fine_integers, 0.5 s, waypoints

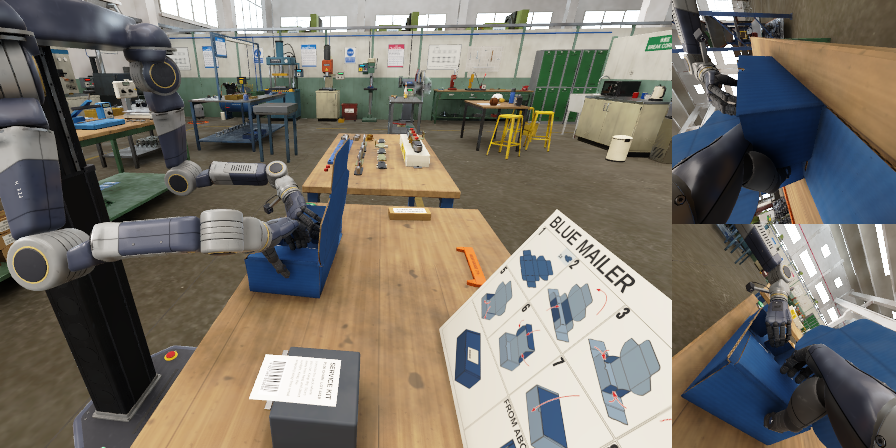R 503 -83 886, 33 35 -88, 6 92 38, 62, tips 15 5 125, 21 80 125, 4 83 125, -13 79 122, -27 81 110. L 531 128 839, 80 -8 -60, 10 100 0, 0, tips 11 -41 123, 17 -54 125, 2 -52 126, -13 -53 120, -29 -52 109. Base. Camera 681 -725 1262, -11 91 -41, 99 11 0
50258,-8306,88565,1709,27686,5404,6179,1502,494,12536,2053,8015,12520,412,8331,12523,-1253,7926,12179,-2743,8142,10950,53117,12827,83859,1087,22109,-536,0,1097,-4133,12260,1672,-5358,12504,180,-5231,12595,-1254,-5296,12019,-2887,-5160,10936,0,0,0

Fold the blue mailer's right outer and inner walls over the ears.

50349,-7754,86833,1107,27564,1107,4225,1564,1098,12522,2047,7589,12522,414,7977,12527,-1251,7507,12182,-2732,7705,10947,53207,12856,83176,1087,21816,-610,0,1930,-6945,10865,1972,-3590,11724,492,-4070,11940,-1238,-5212,11989,-2698,-5010,10919,2,0,0
